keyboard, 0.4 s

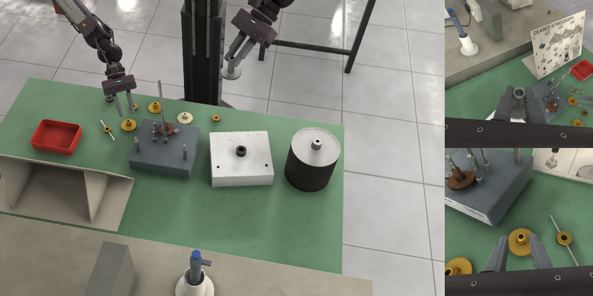R -287 1214 1056, 28 64 -71, -93 0 -37, 30. L 58 816 900, -55 64 -53, -69 0 72, 17. Base. Camera 2025, 3 80 60, 100 -4 0

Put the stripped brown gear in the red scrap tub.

R> d68 r47 s18 q2 L> x17
